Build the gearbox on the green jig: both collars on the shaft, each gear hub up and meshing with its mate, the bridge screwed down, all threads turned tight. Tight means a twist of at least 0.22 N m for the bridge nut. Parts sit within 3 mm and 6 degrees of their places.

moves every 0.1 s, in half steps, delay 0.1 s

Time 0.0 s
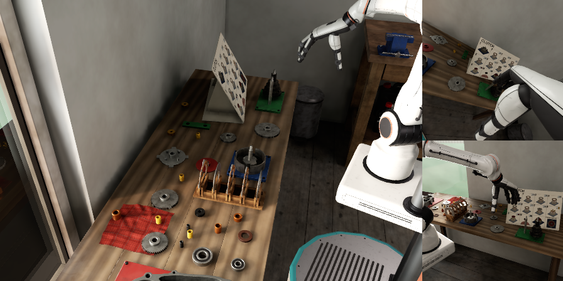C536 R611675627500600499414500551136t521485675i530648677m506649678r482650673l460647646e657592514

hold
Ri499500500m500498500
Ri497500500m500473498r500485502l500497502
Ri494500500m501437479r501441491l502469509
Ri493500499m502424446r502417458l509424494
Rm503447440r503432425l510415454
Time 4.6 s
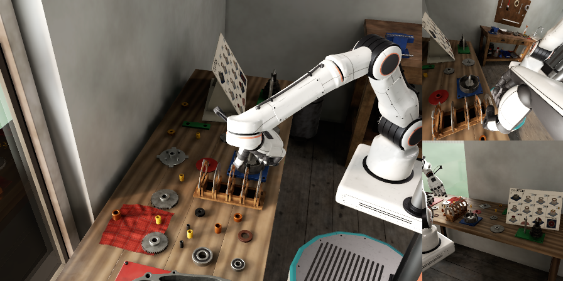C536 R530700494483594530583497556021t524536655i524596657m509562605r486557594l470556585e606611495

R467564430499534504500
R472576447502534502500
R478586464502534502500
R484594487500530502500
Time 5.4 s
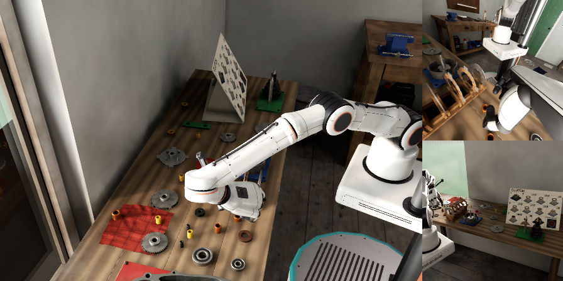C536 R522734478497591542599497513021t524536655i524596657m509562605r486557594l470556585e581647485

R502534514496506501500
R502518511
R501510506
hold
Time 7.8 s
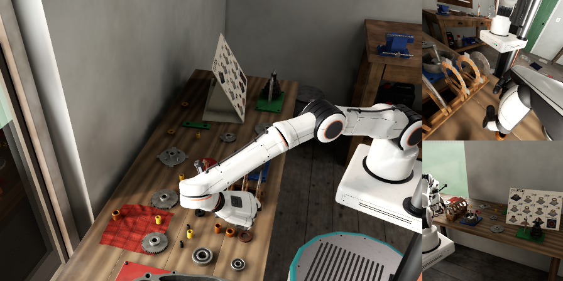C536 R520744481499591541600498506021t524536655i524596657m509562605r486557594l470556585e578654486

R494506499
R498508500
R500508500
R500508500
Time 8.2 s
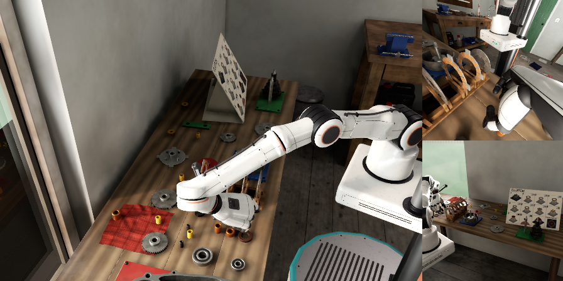C536 R519746480499591541600498506021t524536655i524596657m509562605r486557594l470556585e577657486

R502508500
R504510501
R504510501
R502508500
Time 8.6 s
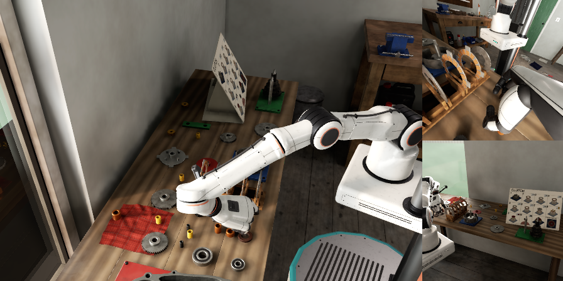C536 R518748480499591541600498506021t524536655i524596657m509562605r486557594l470556585e576659486

R502508500
R502508500
R504510501
R504508501
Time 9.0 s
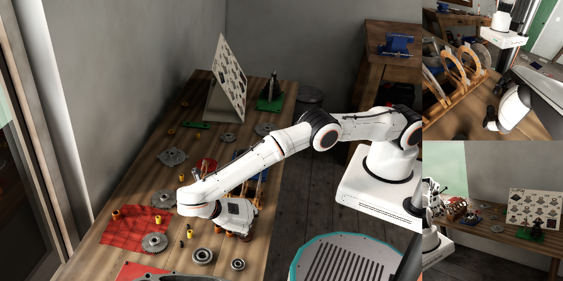C536 R518751480499591541600498506021t524536655i524596657m509562605r486557594l470556585e576661485

R504498501
hold
R502498502
hold
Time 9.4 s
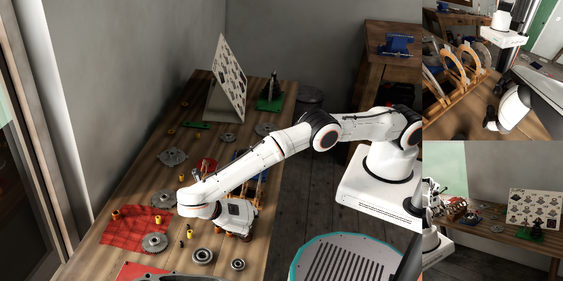C536 R518752480499591541600498506021t524536655i524596657m509562605r486557594l470556585e576661485

hold
hold
R504496501
R504480501
R504464501
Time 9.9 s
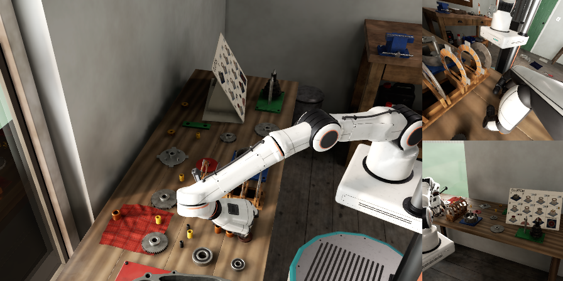C536 R518751480499591541600498506021t524537655i524596657m509562605r486557594l470556585e576661485

R502458500500498500500
R504460501500494500500
R510468491500482500500
R519472483500470500500
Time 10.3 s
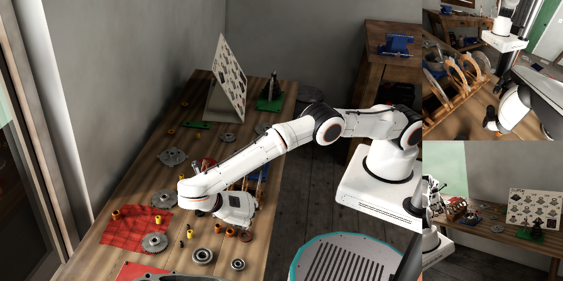C536 R518743480497592540599499511021t524537655i524596657m509562605r486557594l470556585e578655486

R534474469502460500500
R546476457502456500500
R553478450502456500500
R550480454500462498500
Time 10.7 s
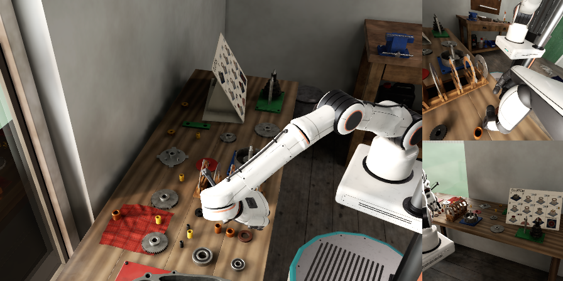C536 R525738472485591538591499540021t524537655i524596657m509562605r486557594l470556585e586642480

R538484468500472498500
R526490480500482500500
R513494492500492500500
hold
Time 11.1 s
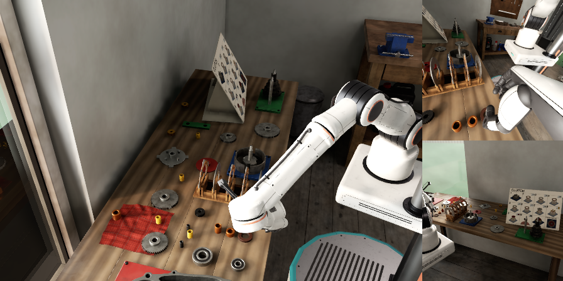C536 R532735465477591534582499558021t524537655i524596657m509562605r486557594l470556585e596632475

hold
hold
R502500500
hold
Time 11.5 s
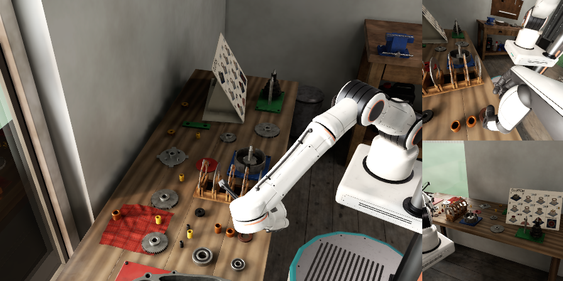C536 R532735465478591534582498558021t524537655i524596657m509562605r486557594l470556585e596632475

R500500500
hold
hold
hold
B504501500
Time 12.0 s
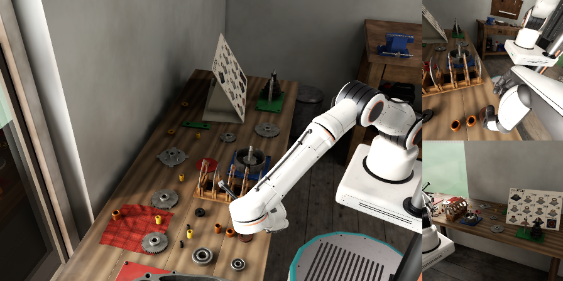C536 R532735465478591534582498558021t524537655i524596657m509562605r486557594l470556585e596632475

B516504500
B531508500
B542511500
B544511500
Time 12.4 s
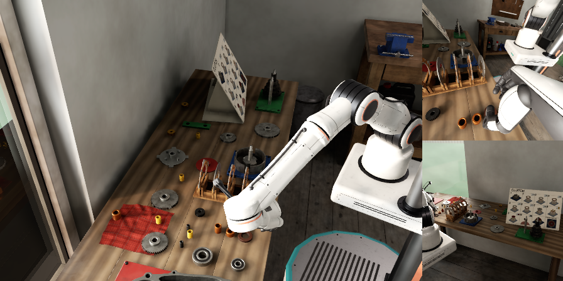C536 R525735467477591534582499558021t524537655i524596657m509562605r486557594l470556585e589632477

B538509500
B525506500
hold
hold
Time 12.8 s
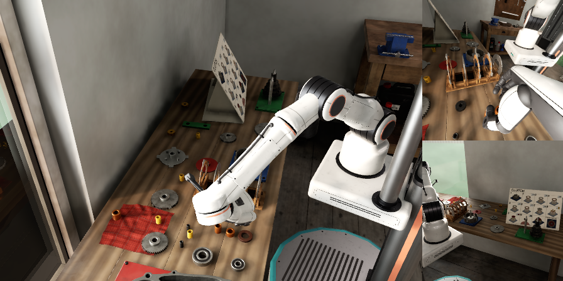C536 R508736472478591534582498557021t524537655i524596657m509562605r486557594l470556585e573632482

R516504490500494500500 B500500500
R521514481500486500500
R529524474500480500500
R535528471500474502500
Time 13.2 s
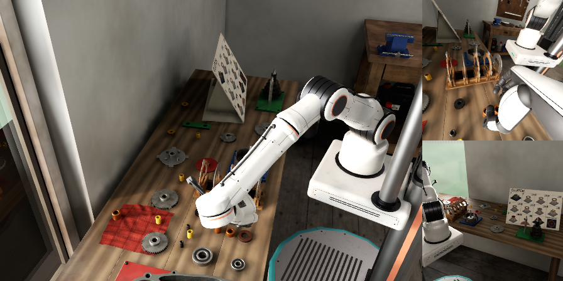C536 R510737470477591533579498561021t524537655i524596657m509562605r486557594l470556585e574631481

R525522482500476502500
R513516492500484500500
R504508499500492500500
R502506500500494500500
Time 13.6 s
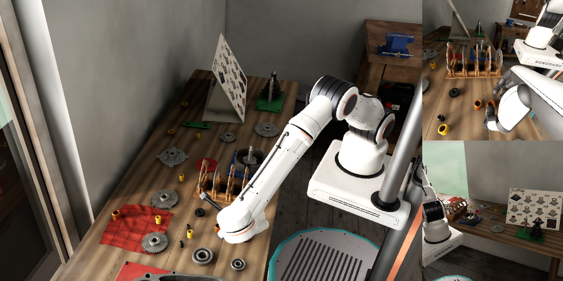C536 R515742465471591529568498573021t524537655i524596657m509562605r486557594l470556585e579629478

hold
hold
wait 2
R502498502
hold
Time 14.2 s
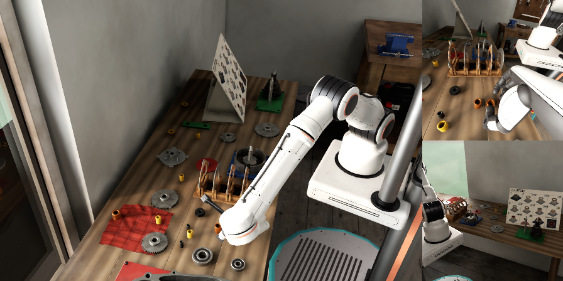C536 R515743465470591528566498575021t524537655i524596657m509562605r486557594l470556585e579629477

R502498502
hold
R502498502
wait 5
R499510506498500500500
R497520508
R497526506
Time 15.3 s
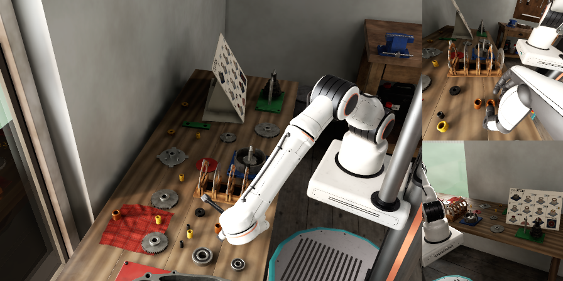C536 R515744466470591528566499575021t524537655i524596657m509562605r486557594l470556585e579629477

R498524502
R502520502
R502514502
R502506500
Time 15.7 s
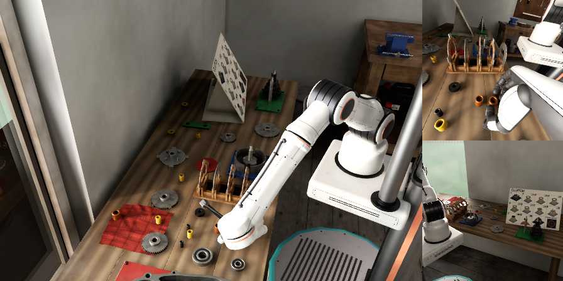C536 R514750466470591528566499575021t524537655i524596657m509562605r486557594l470556585e577632476

R502504500
hold
hold
hold
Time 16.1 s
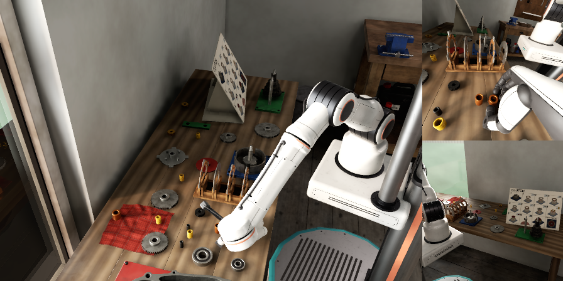C536 R514751466470591528566499575021t524537655i524596657m509562605r486557594l470556585e577632476

Rt501505500i501494500
Rt501511500i502489500
Rt501511500i502488500
Rt500508500i500495500
Rt500498498i500497497l500500499
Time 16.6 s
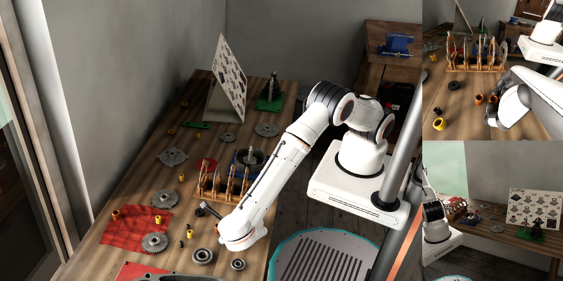C536 R514751466470591528566499575009t524544656i525588658m509562605r486557594l470556585e577632476

Rt500504495i501490494m500500496r499501496l500500497
Rt501512493i503484491r500500496l501500496
Rt502515494i503485493m500500495r500500496l501501496
Rt502518494i503483493m500500495r500500496l501501496
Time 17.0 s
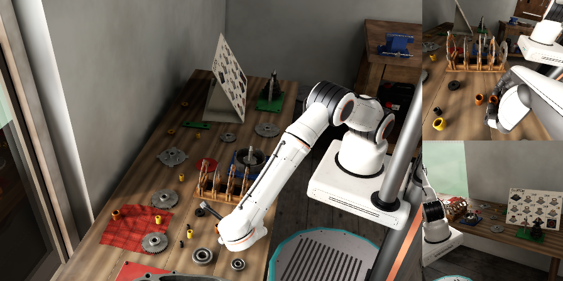C536 R514751466470591528566499575009t524543653i525586655m509562601r486557590l470556581e577632476

R500494502r500500496l501501496
R500484502t502518493i503482491m500500496r500501496
R502472502500502498500m500500496r500501496l500501497
R504458503500506500500
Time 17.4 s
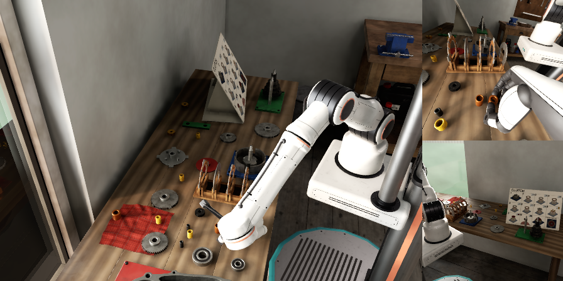C536 R514749466470591528566499575009t525544654i525586657m509562596r486558585l470557577e577632477

R501444506500510500500m500500496r499501496l500501497
R504430515500512500500
R508418526500514500500m500501497r499501497l500501498
R514416539500514500500
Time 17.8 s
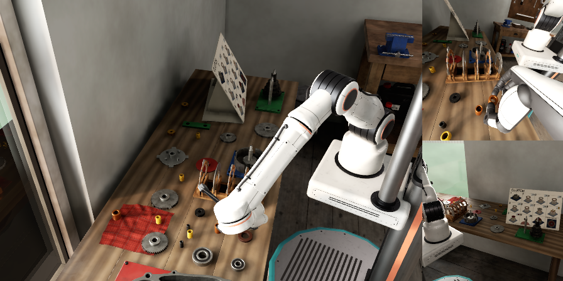C536 R515736468473592529571499570009t525544654i525586657m509562591r486558581l470558574e579626480

R515418555502514500500m500502498r500502499l500501499
R519432566502512498500
R524442577502510498500
R526452585502508500500
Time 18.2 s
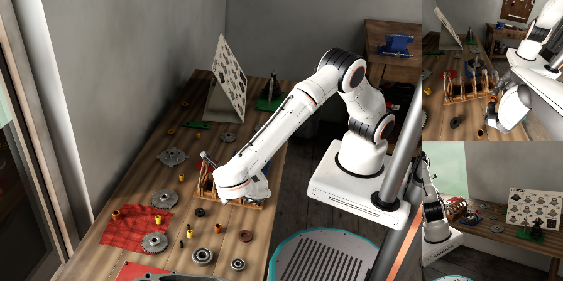C536 R519719481476592531577499563010t525544654i525586657m509564589r486560580l469560572e584615490

R526462587502508500500
R527470592502508498500
R529476596504506499500
R531480596504506499500
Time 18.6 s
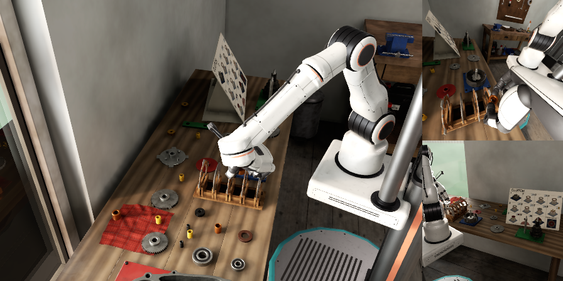C536 R524711500477592532580500560010t525544654i525586657m509564589r486560580l469560572e592605502

R531482596502506498500
R531486596502506498500
R529490596502506500500
R528490600502506500500
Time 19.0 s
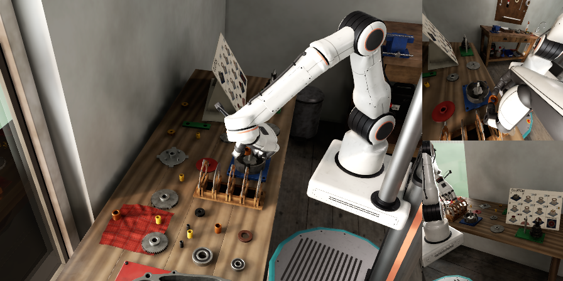C536 R531708521478592533583499556010t525544654i525586657m509564589r486560580l469560572e601599512

R530492598502506498500
R530494598504506499500
R529494596504506499500
R528494598502508498500
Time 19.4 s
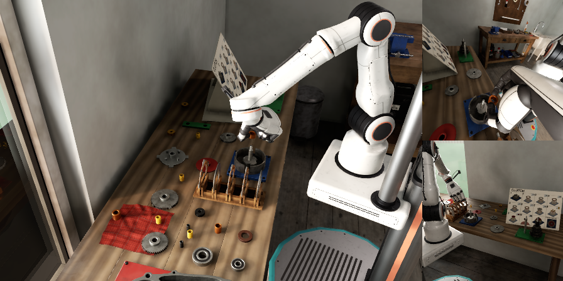C536 R537706542480592534585499553010t525544654i525586657m509564589r486560580l469560572e609595520

R530494600502508500500
R528496598502506500500
R529496596504506499500
R530496598504508499500
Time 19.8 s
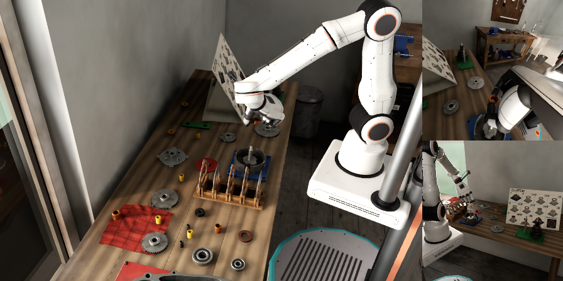C536 R543705564481592534587499549010t525544654i525586657m509564589r486560580l469560572e615593525

R530496598502508498500
R528496598502508500500
R528498600504508501500
R530498598504508499500
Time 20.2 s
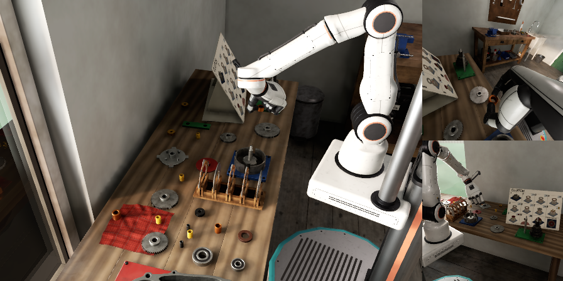C536 R549705585483592536590499544010t525544654i525586657m509564589r486560580l469560572e618593528

R530498598502508498500
R528498598502508500500
R528500598504508501500
R528500598504508499500
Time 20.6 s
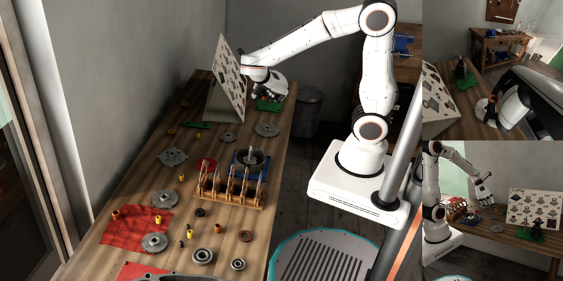C536 R555705606485592536592499539010t525544654i525586657m509564589r486560580l469560572e617593532

R528500598502508498500
R528498598502508498500
R528500598502510500500
R528500598504510501500
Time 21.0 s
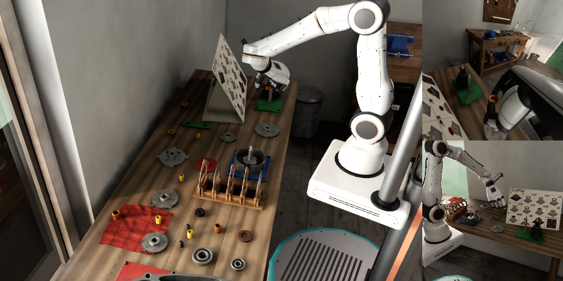C536 R561705628488592537594499533010t525544654i525586657m509564589r486560580l469560572e613594538

R528500598504508499500
R529502596502510498500
R529502596502512500500
R525506591504516501500
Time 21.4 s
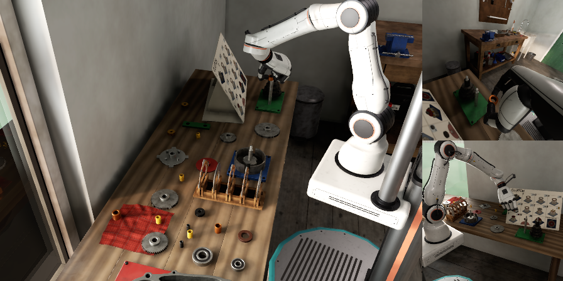C536 R567705649491592538597499525010t525544654i525586657m509564589r486560580l469560572e609598548

R521512579504522501500
R513516555502522498500
R507514530502516498500
R503508509502510500500
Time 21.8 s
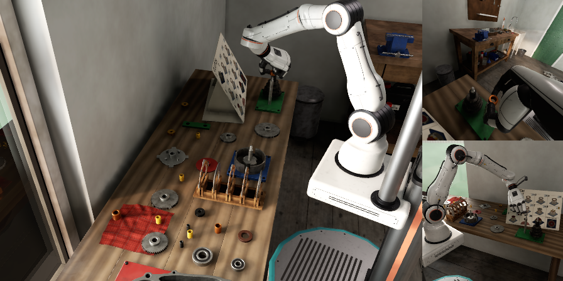C536 R571708664498592539599498511010t525544654i525586657m509564589r486560580l469560572e602604560

R502502500502506500500
hold
R500500500
Rt501517493i504481490r499501499
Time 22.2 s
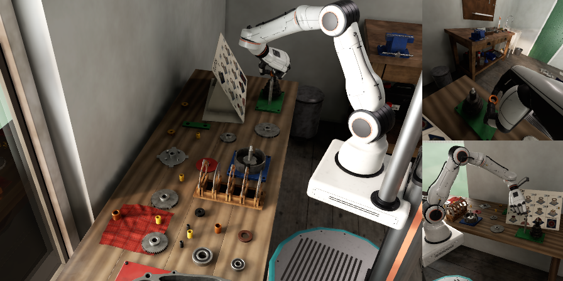C536 R571709665499592540600498507010t525544654i525586657m509564589r486560580l469560572e600606563

hold
hold
hold
hold
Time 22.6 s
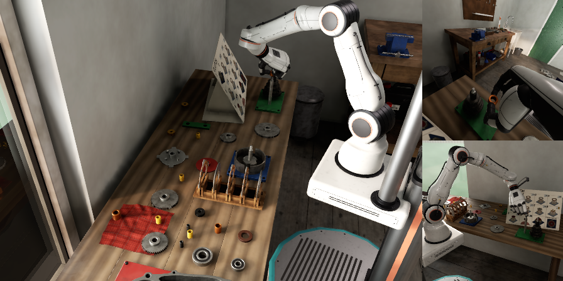C536 R571709665499592540600498507010t525543654i526586657m509564589r485561579l469560572e600606563

R503498496
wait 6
R502500498
R502504502499502496500
R501510504497502495500
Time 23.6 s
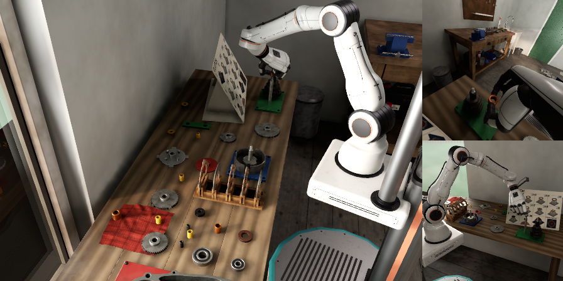C536 R572709665500592540600498507010t525543654i526586657m509564589r485561579l469560572e600606563

R500516502496502497500
R502520498
R502522498
R502522498
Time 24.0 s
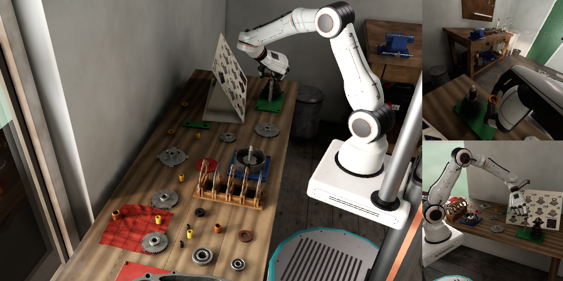C536 R572714665502592538600495505010t525543654i526586657m509564589r485561579l469560572e598608565

R502522498
R500526498
R500536498
R500548498
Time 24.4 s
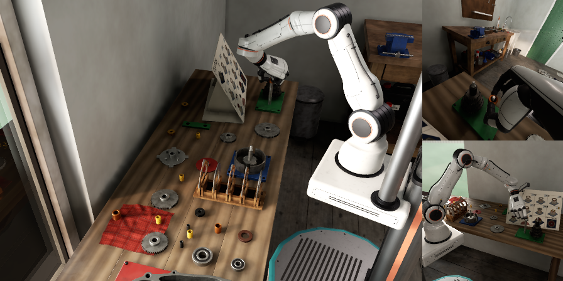C536 R572720665502592538600496505010t525544654i526586657m509564589r485561579l469560572e597610567

R500556498
R500562498
R500564498
R500562498
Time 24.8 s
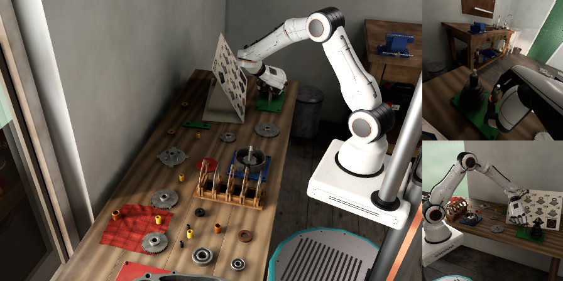C536 R572733665502592538600495505010t524544654i526586657m509564589r485561579l469560572e593615571

R500558498
R500548498
R500534498
R500518498
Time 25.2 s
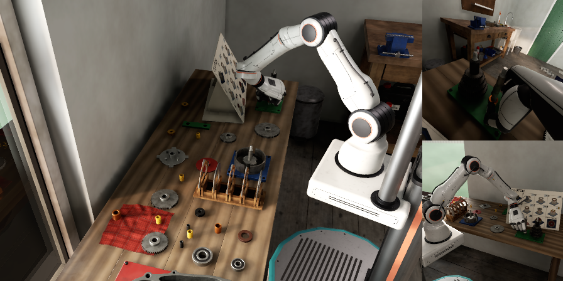C536 R572746665502592538600495505010t524544654i526586657m509564589r485561579l469560572e589620576

R500510498
hold
R500500498
hold
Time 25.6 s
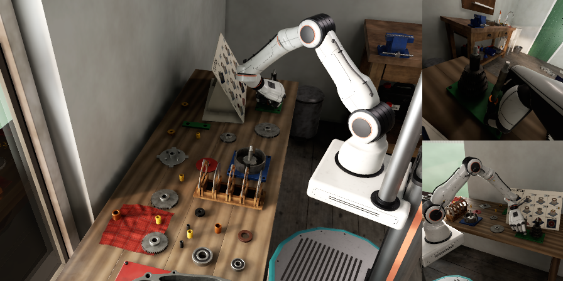C536 R572748665502592538600496505010t524544654i526586657m509564589r485561579l469560572e588622577

hold
R500498498t501509497i501490496
Rt500499500i500499500
Ri500501500
Rt500498500i500501500
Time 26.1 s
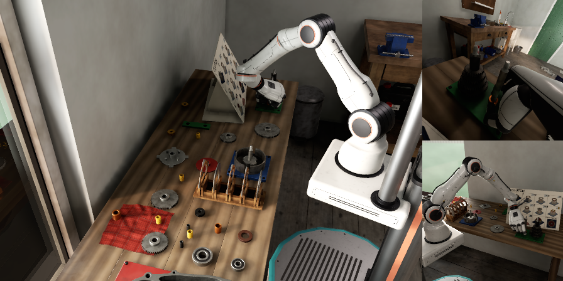C536 R572748665502592538600496505011t524542654i526587658m509564589r485561579l469560572e588622577

R502496498t500498500i500502499
R502492498t500497500i500502499
R502476498t500495500i499508499m500498506r500500504l501497503
R500458498t499497500i498506500m500497510r500498505l500498504
